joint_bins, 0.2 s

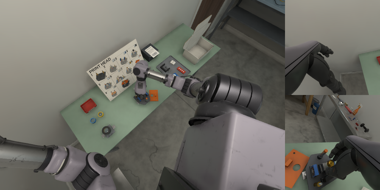R joints -3 31 94 67 -101 -105, 315 -364 947, 0 0 -100, -35 94 0, 27, tips 15 26 124, 22 68 125, 5 68 126, -11 40 66, -27 38 60. L joints 49 -22 96 -23 -107 -2, 606 140 1349, 0 0 -100, -100 0 0, 96, tips 15 12 123, 26 -105 124, 5 -106 125, -16 -106 122, -40 -102 103. Torso joints 756. Base. Head -66 68. Camera 183 -52 1764, 15 -34 -93, -92 -40 0

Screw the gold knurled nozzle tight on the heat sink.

128 128 128 128 128 128 45 128 131 128 128 125 128 128 124 128 128 128 128 128 128 128 128 128 128 128 128 128 255 128 128 128 128 128 128 128 128 128 128 128 128 128 128 128 128 128 128 128 128 128
